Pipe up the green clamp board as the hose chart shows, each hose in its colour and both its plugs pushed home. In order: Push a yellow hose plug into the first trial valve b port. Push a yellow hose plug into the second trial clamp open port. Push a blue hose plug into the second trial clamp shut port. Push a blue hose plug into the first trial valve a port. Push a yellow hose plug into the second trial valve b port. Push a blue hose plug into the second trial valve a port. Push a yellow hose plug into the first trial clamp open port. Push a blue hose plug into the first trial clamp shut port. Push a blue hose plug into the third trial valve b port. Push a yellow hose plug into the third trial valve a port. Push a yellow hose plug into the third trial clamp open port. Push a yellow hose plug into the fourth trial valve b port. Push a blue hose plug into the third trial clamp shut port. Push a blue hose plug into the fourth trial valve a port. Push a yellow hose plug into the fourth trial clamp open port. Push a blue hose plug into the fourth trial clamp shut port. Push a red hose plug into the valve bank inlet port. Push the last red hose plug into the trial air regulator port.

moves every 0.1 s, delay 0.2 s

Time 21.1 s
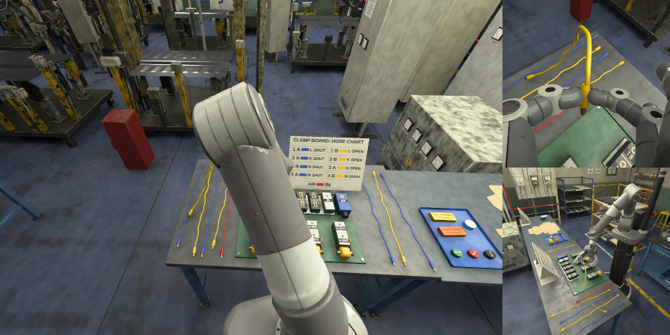C545 R491670412447559561571491570004t500484657i530595676m500511660r470594677e497551320 E487545

R546525505503501503500e526527538
R543530507503502504500e528531539
R539535511503502503500e528536537
R533538516502502502500e526540534
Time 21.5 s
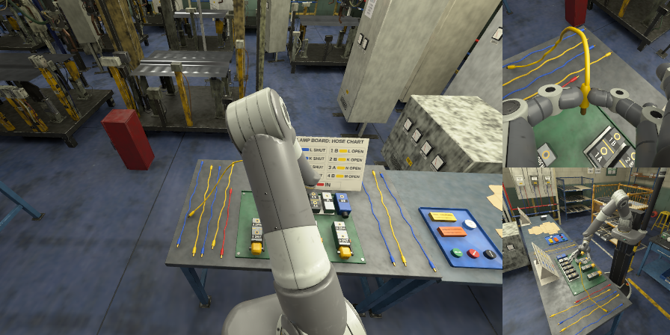C545 R510678414445554564572491569004t500484657i530595676m500511660r470594677e505560333 E487545

R526540520502502502500e523542530
R520542524502503502500e519545527
R515542525502503501500e515544522
R511541523e512542518
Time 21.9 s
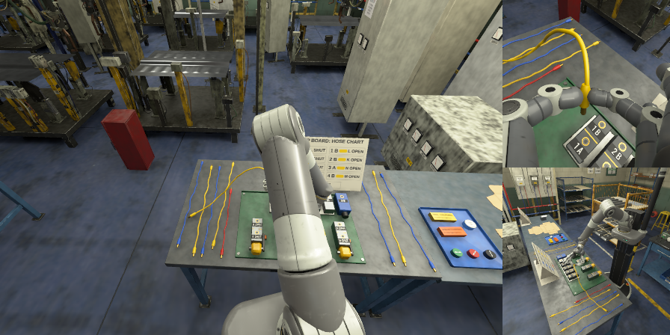C545 R526697422445549568574492567004t500484657i530595676m500511660r470594677e519582351 E487545

R507539520501502500500t500519489m500469477e509539514
R504534516e506533510
R502529511500502500500e504528507
R500522507e501520504
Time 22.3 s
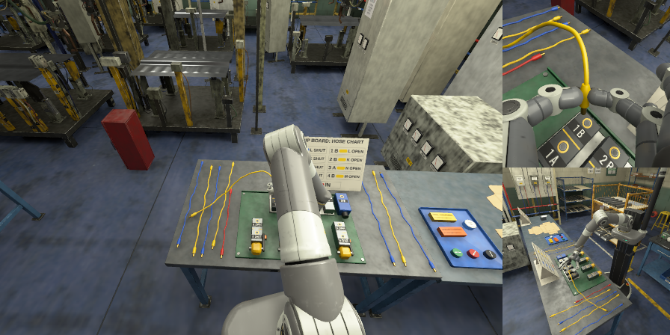C545 R530715431445547570576492565004t500484658i530595676m500511661r470594677e524600357 E487545

R499515503
R500507501t500518489i500499501m500470477
Rt500514491i500497502m500474481r500498501
Rt500511494i500493503m500479486r500494502
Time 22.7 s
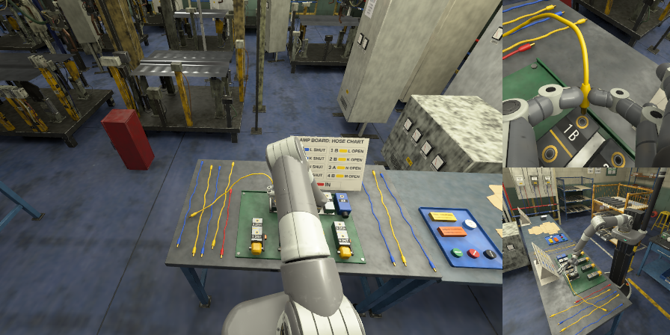C545 R531724434446547570576492564004t500484658i530595676m500512661r470594677e525606359 E487545

Rt500508496i500495502m500483490r500495502
Ri500499500m500483489r500499500
Rt500509495i500503499r500503499
hold
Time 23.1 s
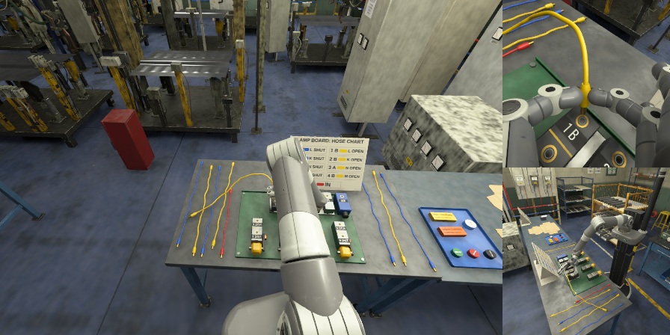C545 R531724434447547570577492564005t500484658i530589678m500512661r470589678e525606359 E487545

Ri500503499r500503499
hold
R501502498t500508495m500485490r500502499
R504506495t500507496i500501499m500486491
R505508495m500487492
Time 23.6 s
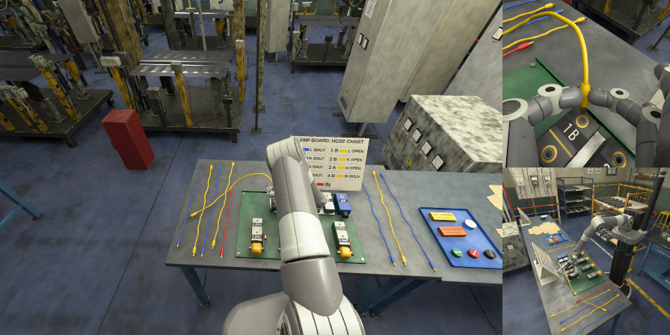C545 R531724434447547570577491564005t500483658i530593677m500512661r470593677e525606359 E487545

R502507499t500507496
R500506501t500506496m500488492
R499505501i500501500
R499503501t500506497m500488493
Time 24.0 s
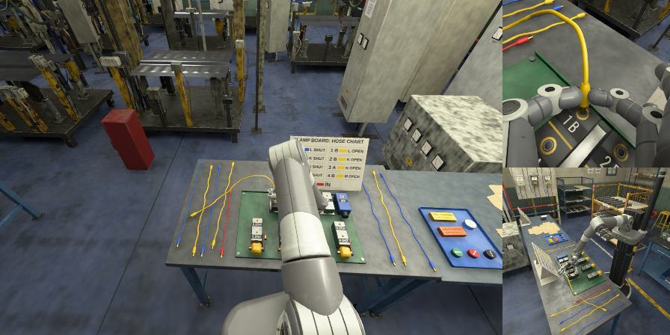C545 R532727433447547570577491564005t500483658i530594676m500511661r470594676e527609359 E487545

hold
hold
hold
Rm500489493
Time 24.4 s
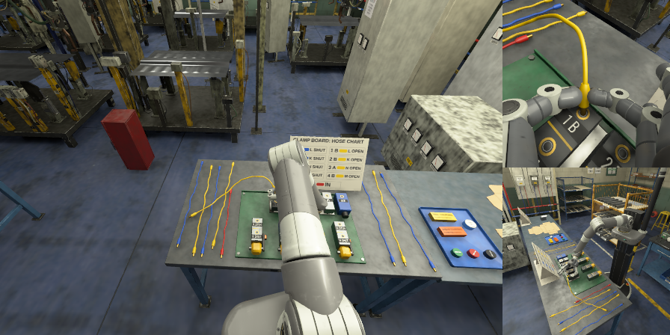C545 R532728433447547570577492564005t500483658i530595676m500511661r470594676e527609359 E487545

hold
R500501500
hold
R502500498
R505498494t500508496m500487492
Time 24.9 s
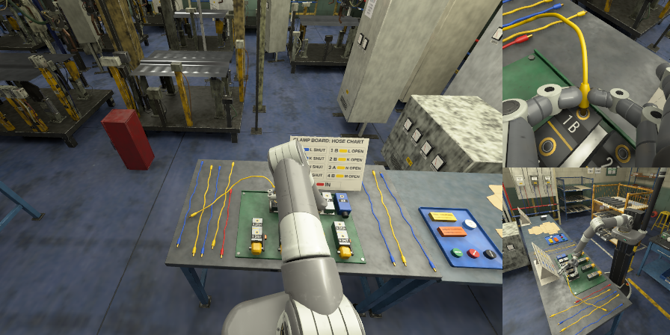C545 R532728433447547570577491564005t500483658i530595676m500511661r470594676e527609359 E487545

R508499491t500509495m500485490
R510500490t500511494m500483489
R510502490t500512493m500481487e502500500
R509503491t500513492m500479486
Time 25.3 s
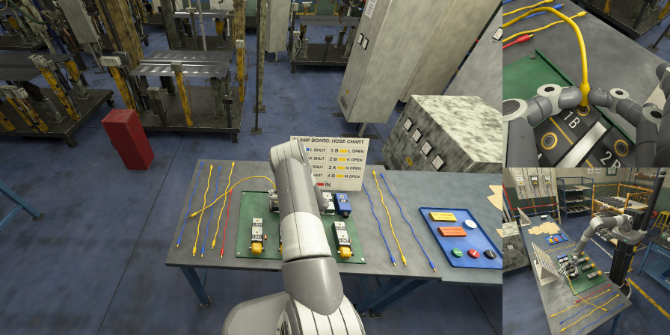C545 R534727431447546571577491564006t500483659i530595676m500511661r470594676e529608359 E487545

R506503495
R503503498t500514491
R501504501
R499505503
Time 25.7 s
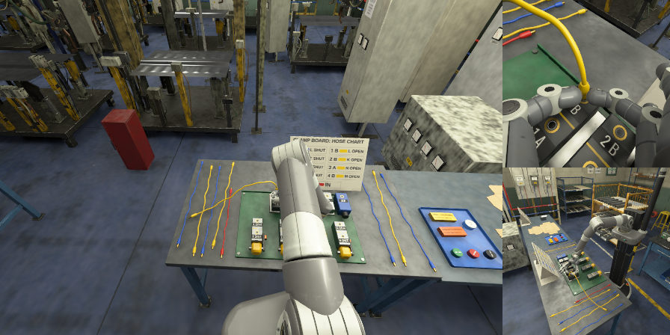C545 R536727428446546570577491564005t500482659i530595676m500510660r470594676e529609359 E487545

R498505504
R498504504
hold
hold
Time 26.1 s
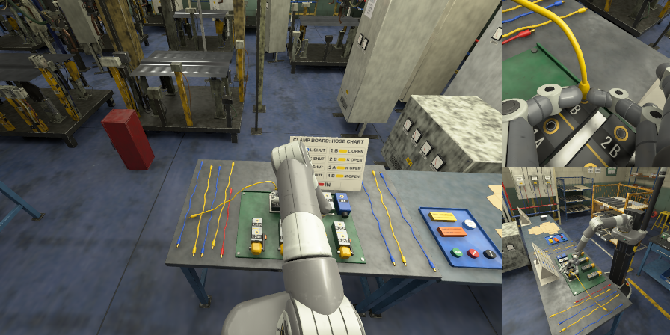C545 R535728429446547570577492564005t500483659i530595676m500511660r470594676e529610360 E487545

hold
hold
hold
Rt500509494m500487492
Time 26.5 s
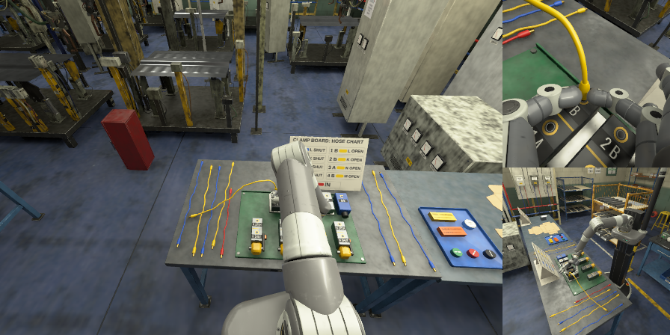C545 R535729430446547570577492564005t500482659i530595676m500511660r470594676e529610360 E487545

R500501501t500502499m500496499
R499499502t500499500m500501500
R498496503t500497500m500502500
R496491504t500496500m500504500
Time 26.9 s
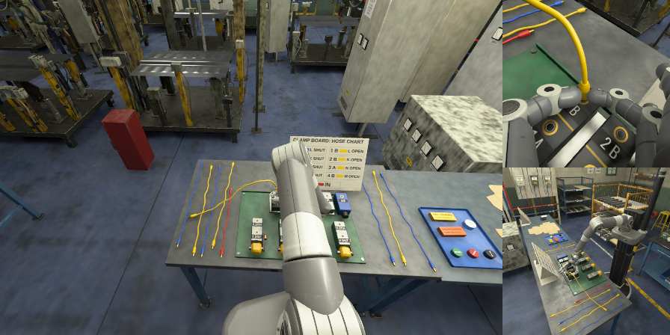C545 R535728429447547570577492564006t500482659i530595676m500511661r470594676e529610359 E487545

R496488504t500494500i500504498m500507500r500504498
R498492502t500492499i500516491m500511499r500516492
Rt500496499i500517491m500508500r500520489
R500500500i500516490r500519488
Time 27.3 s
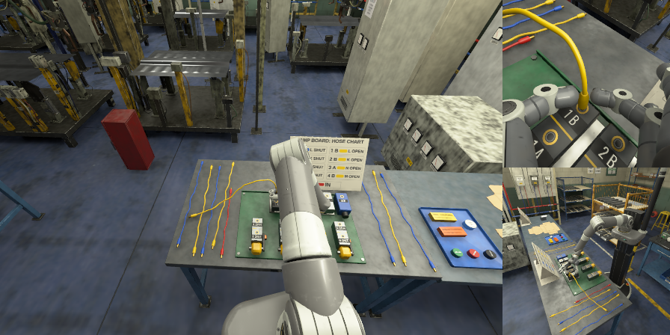C545 R534725431447547571577492564018t500476659i530600674m500518660r470600674e528606359 E487545

Ri500515489m500501500r500514490
Rt500508500i500513490m500496500r500511491
R499499501t500507500m500495500r500507494
R499499502m500495500
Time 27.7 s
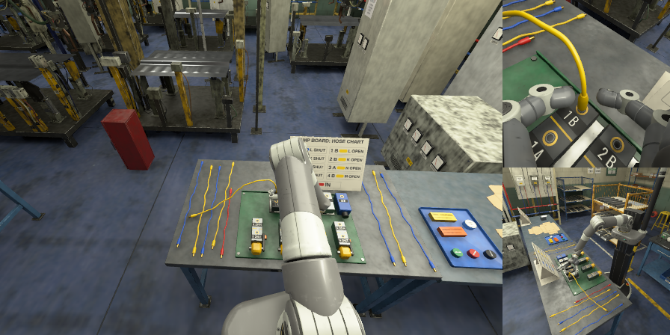C545 R534725431447547570577492564024t500475658i530618662m500522660r470620661e528606359 E487545

Rt500503500m500495500
Rt500503500m500495500
Rm500495500
Rt500504500m500495500
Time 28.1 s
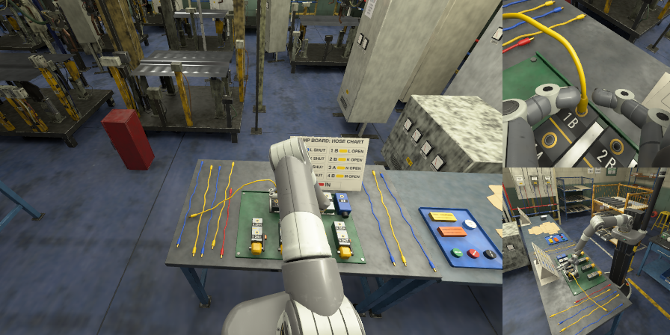C545 R533724432447547570577492564010t500482658i530624657m500515660r470622659e528606359 E487545

Rt500499500m500495500
Rm500495500
R501502500t500498499m500494499
R502505499t500501499m500499499
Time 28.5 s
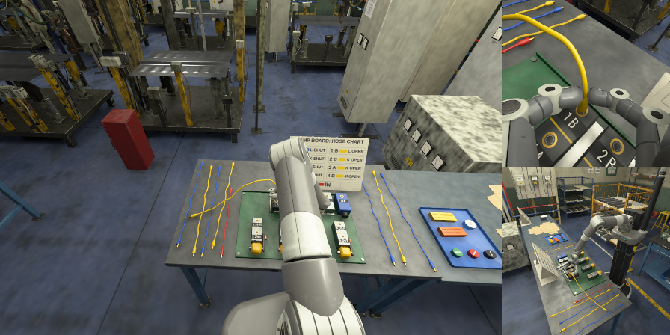C545 R533724432447547570577492564005t500482659i530624657m500510661r470622659e528606359 E487545

R502508499t500509496i500498502m500490494r500500499
R500509500t500516492i500495504m500480486r500497502
R500510501t500521487i500492507m500471478r500494505e498508501
R500512500i500492506r500494505e497510501
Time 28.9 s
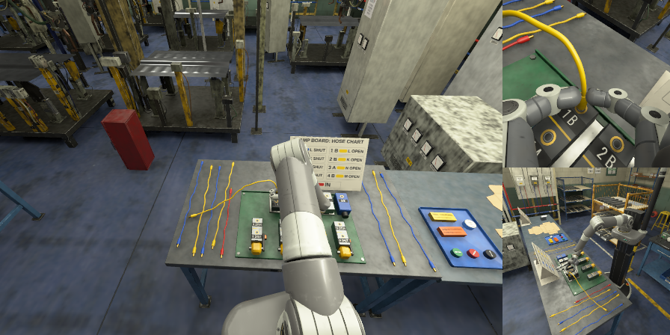C545 R534726432446546570576491564004t500482658i530622659m500509660r470619662e528608359 E487545

R501512500i500492506r500495504
R501512500i500492506r500496503
Ri500492505r500496503
Ri500492505
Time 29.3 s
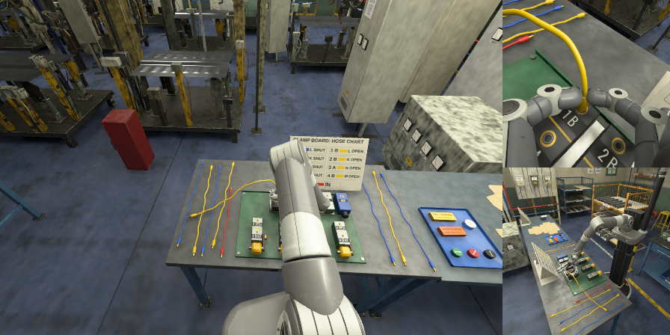C545 R534726433446546571576491564003t500483657i530613667m500510660r470611668e528609360 E487545

hold
Ri500493504r500499501
Rt500519488m500471479
R500504501t500513492i500502499m500480486r500504497
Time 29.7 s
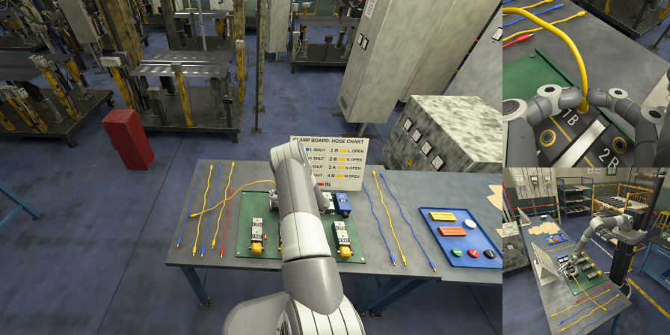C545 R534727432446546570576491564003t500483657i530604672m500510660r470609670e528609360 E487545

R501501500t500501498i500514491m500499496r500510493
R504498495500501500500t500492500i500520486m500513500r500517487
R507494489500502499500t500490501i500518486m500515501
R509488480499505499500t500490501m500515502
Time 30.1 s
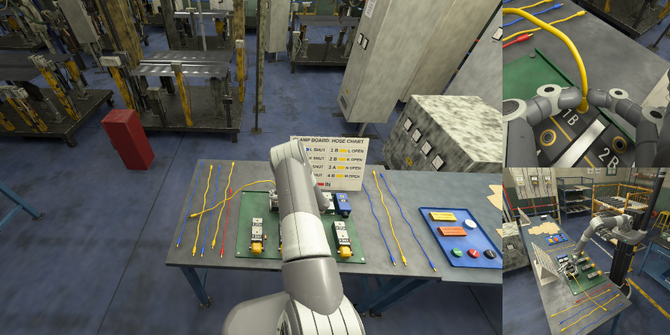C545 R534727430447547571577492563007t500482657i530614666m500512658r470615666e528608359 E487545

R509484474498509499500t500495501m500506501e490474495
R503483472496513498500m500501500r500504496
R497483473495515497500r500503497
R493485475494516497500r500503497
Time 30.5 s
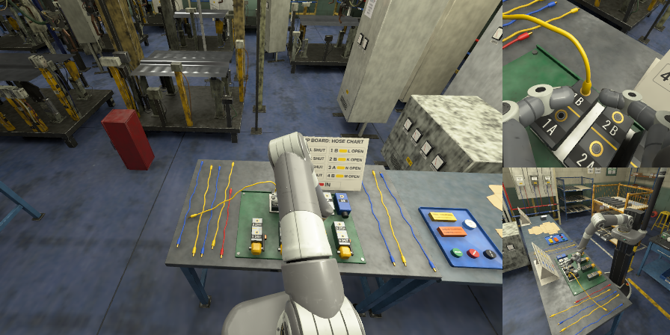C545 R538721420458550575585492553029t500473658i530624657m500525660r470622659e524598357 E487545

R491486477494517497500t500501500r500504496
R487487479494517498500r500504496e463470480
R484488480493517498500e460472476
R481489481493517498500e460471472
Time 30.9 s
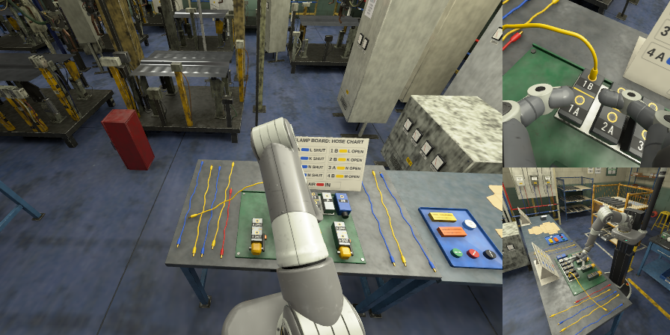C545 R534715410479559578595492531028t500473658i530624657m500525660r470622659e510583350 E487545

R478489481492517499500r500503497e460472468
R474489482492516499500e461472465
R470489483491516499500r500503497e463473461
R464490483490516500500e463475457
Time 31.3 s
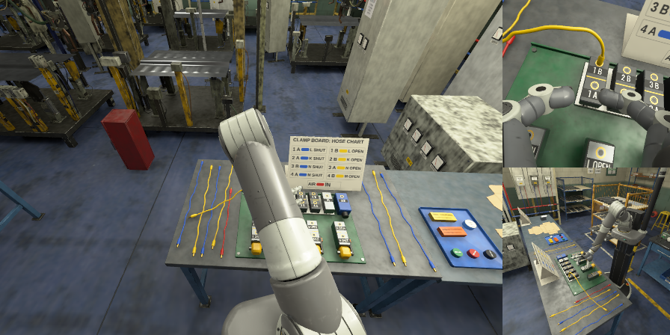C545 R526710402499567574599493507027t500474658i530624657m500524660r470621660e494571336 E487545

R458491484490515500500
R452493487489514500500r500503497
R448496489489513501500
R446499492489512502500
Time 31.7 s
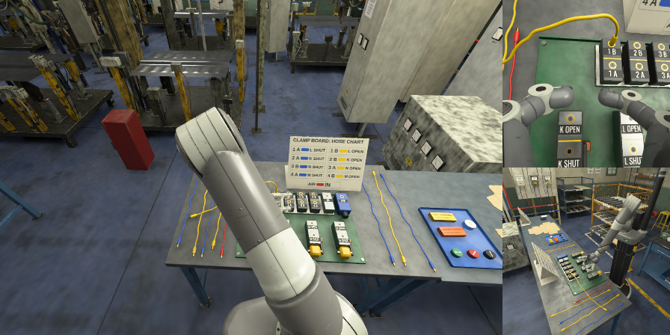C545 R509706395514578561599493486027t500474658i530624657m500524660r470621661e479562318 E487545

R446502495489512503500r500503497
R446506499490512503500
R446511501491512503500r500503497e462533476
R448515503492513503500r500503497
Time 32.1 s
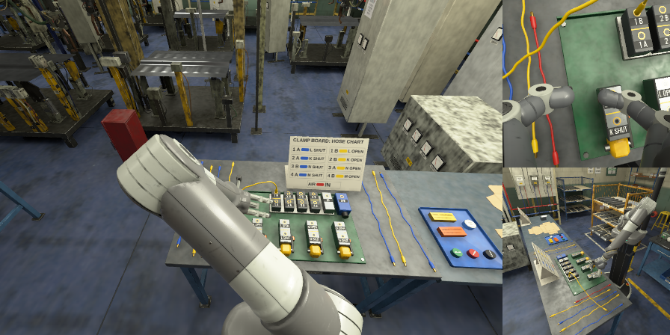C545 R489707392520586547595494471027t500474658i530624657m500524660r470619662e465565306 E487545

R452518505492513504500r500503497
R455520506491514505500r500503497
R458520508492515505500
R461519508492515506500
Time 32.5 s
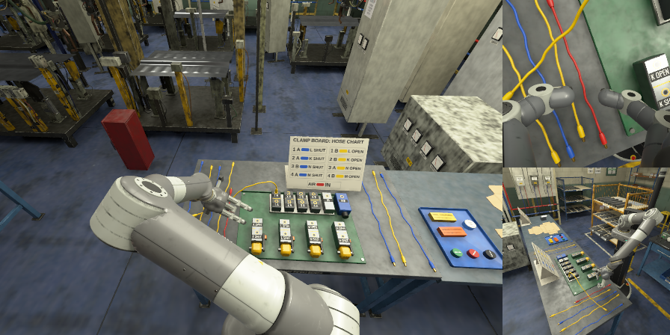C545 R464715393523593529586494450027t500474658i530624657m500524660r470617664e449585300 E487545

R465518507492514507500
R469516508493514508500
R471515507493515508500
R473513507493514509500
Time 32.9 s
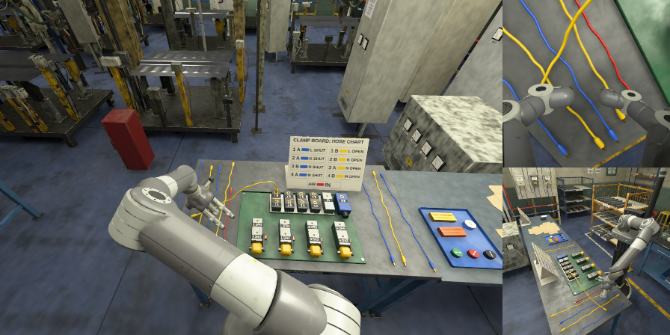C545 R448723396520597513573494432027t500474658i530624657m500524660r470616665e448598308 E487545

R475512506493514509500r500506495
R477510506493514510500
R478510506494514511500
R480510506495513511500r500505496
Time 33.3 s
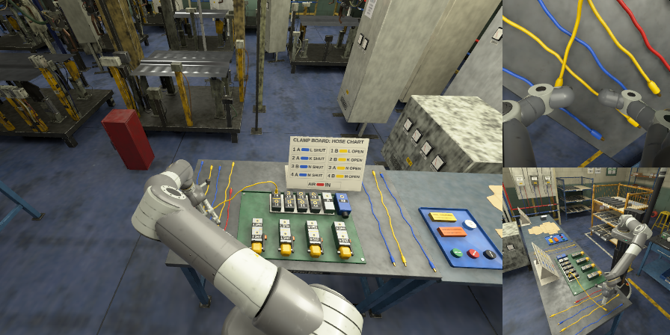C545 R436729398509600499557494418027t500474658i530624657m500524660r470617663e452608318 E487545

R483511505496512510500r500505496
R486513503496510509500r500505496
R489515503497508508500r500504496
R493516503498506505500
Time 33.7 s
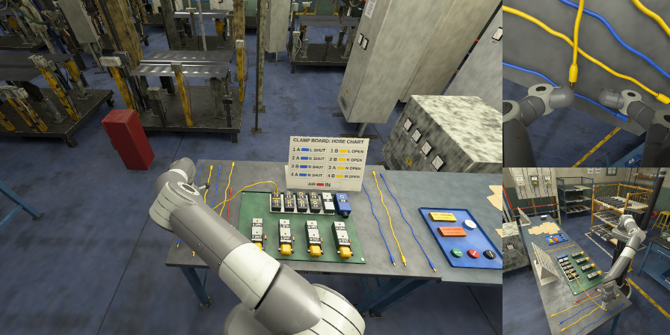C545 R428734399495599491542494409027t500474658i530624657m500524660r470622659e457614325 E487545

R496515502500503503500r500503497
R499510501500501502500
hold
Rr500504496
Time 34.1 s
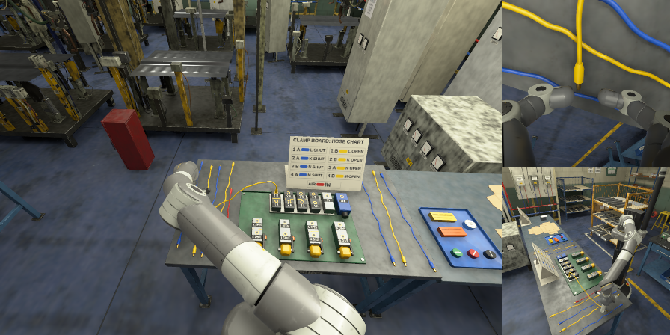C545 R426740400489599490537494407027t500474658i530624657m500524660r470622660e459619328 E487545

hold
R500501500
R502506502r500503497
R504512504
R504515504500501500500r500503497
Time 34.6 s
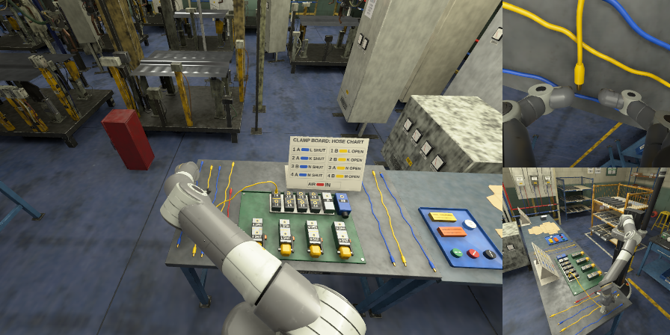C545 R425740400489599490537495407027t500474658i530624657m500524660r470622660e459619328 E487545

R503514504
R503512504
R503509503r500503497
R502505501
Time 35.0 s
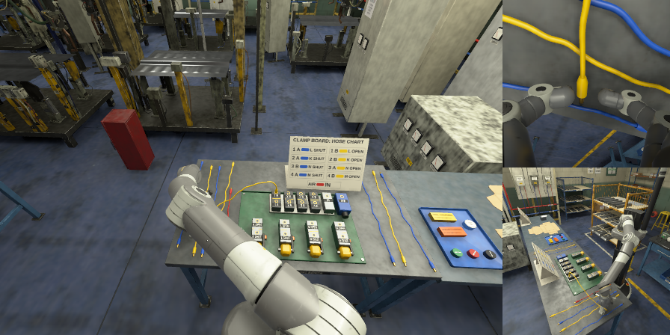C545 R427747402489599490536494407027t500474658i530624657m500524660r470621660e462625331 E487545

hold
Rr500503497
hold
Rt500503500m500496500r500505495
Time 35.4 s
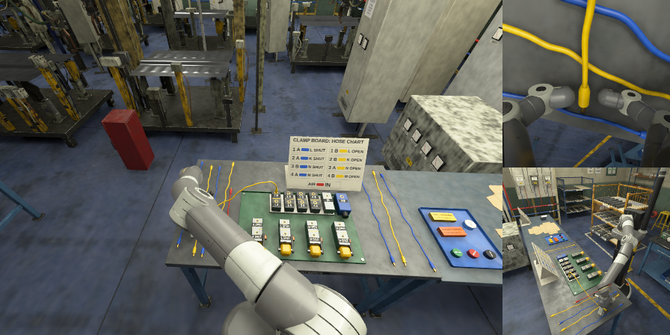C545 R428748403489599490536495407027t500474658i530624657m500524660r470619662e462626331 E487545

Rt500504500m500495500
Rt500504500m500495500
Rt500504500m500495500
Rm500495500
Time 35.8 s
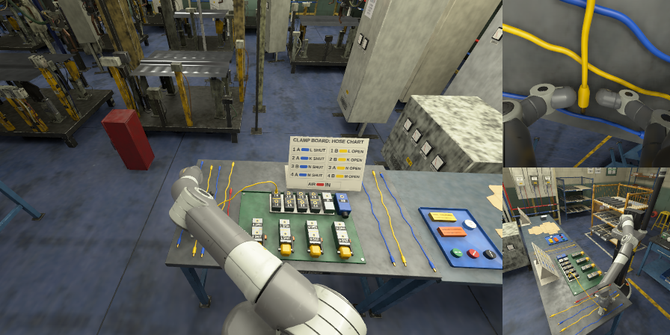C545 R428748403489599490536495407020t500477658i530624657m500520660r470619662e462626331 E487545

Rt500503500m500495500
Rt500503500m500495500
Rt500504500m500495500
Rt500501500m500499500
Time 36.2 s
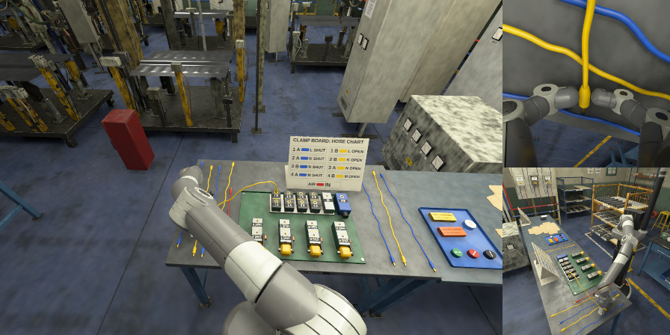C545 R428748403489599490536495407011t500480658i530624657m500515660r470619662e462626331 E487545

Rt500505497i500497503m500490494r500504497
Rt500512492i500494505m500479486r500501499
Rt500518488i500493506m500472479r500496503
R500500501t500518489i500492506m500472481r500492506
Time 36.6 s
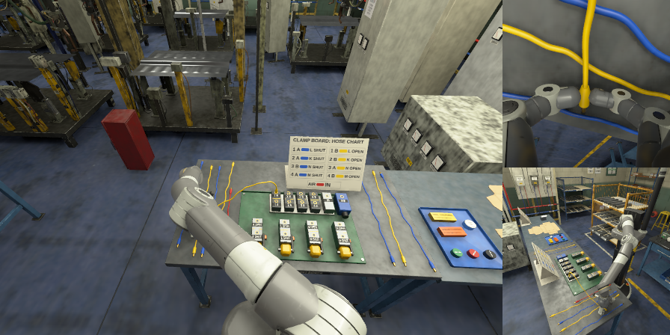C545 R428749402489599490536495407006t500482657i530623658m500512659r470621661e462626331 E487545

Ri500492506r500492506
Rt500518490i500492506m500472481r500492506
Rr500492505
Rt500519489i500492506m500471480r500492505
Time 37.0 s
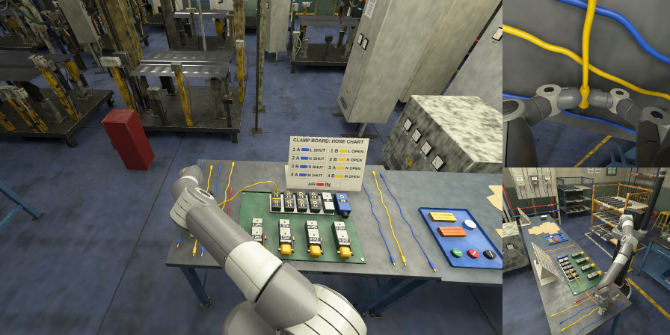C545 R428748403489599489536494407005t500483657i530620660m500511659r470612667e462627331 E487545

R500499501
R502490501r500494503
R506479501502499501500i500492506
R513468500502497499500i500492505r500496502
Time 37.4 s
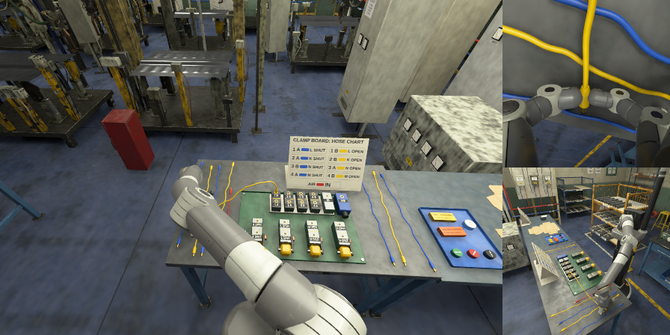C545 R428748403490599489536494407005t500483657i530618662m500512659r470604672e462627331 E487545

R522462499501494497500i500492505r500496502
R532464496501491496500i500492505r500496502
R541471494502488494500i500492505
R545478492504486492500i500492504r500497501
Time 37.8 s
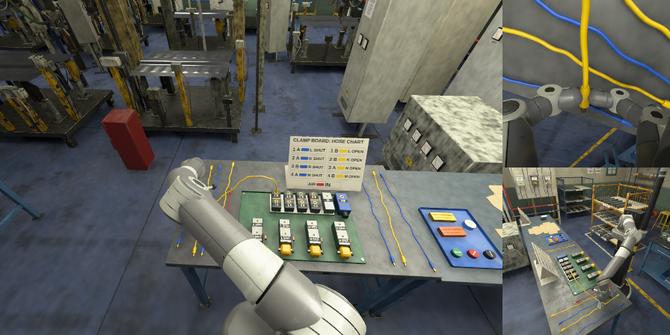C545 R438732402493599492544496410005t500483657i530606670m500512659r470598675e460608328 E487545

R547483492505485490500i500491504
R548486494505485489500
R548486497506486489500
R549485499508488488500
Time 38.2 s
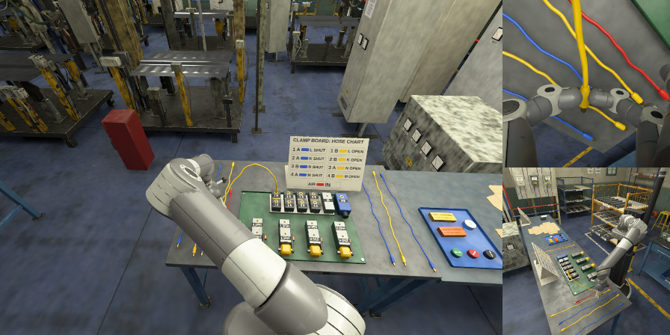C545 R458724399507600499562495422005t500483657i530596675m500512659r470595676e459594322 E487545

R549484499510489488500
R549484497511490488500
R550486496511492488500
R551489494511494488500
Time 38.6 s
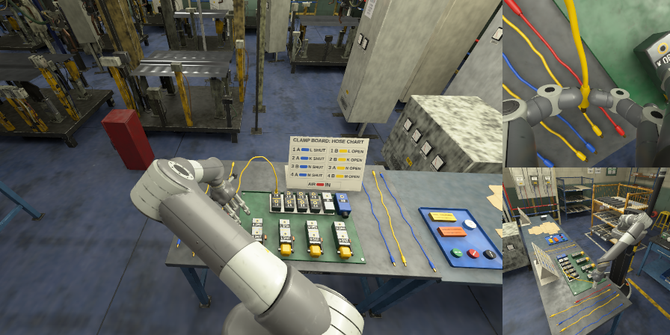C545 R480717398521596515574494433005t500484657i530595675m500512659r470595676e457585314 E487545

R551492491512496488500
R552495488512498489500
R551498487512499489500
R551500488513500488500
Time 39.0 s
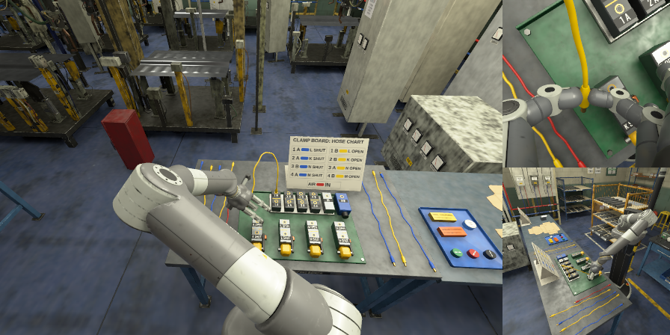C545 R503713395535588533577493437005t500484657i530595675m500512659r470595676e455582307 E487545

R551501488514501487500
R548502490514501487500
R546503493514501487500
R542506496514501487500
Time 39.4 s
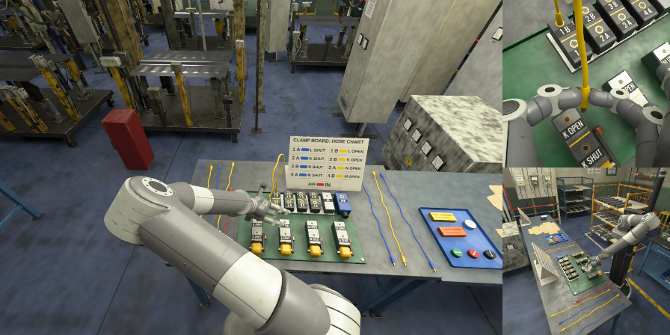C545 R525713390549572549576492435005t500484657i530595675m500512659r470595676e449590304 E487545

R536510498513501488500
R529514499511501490500
R522518500509501492500
R513520501506500495500e493558482
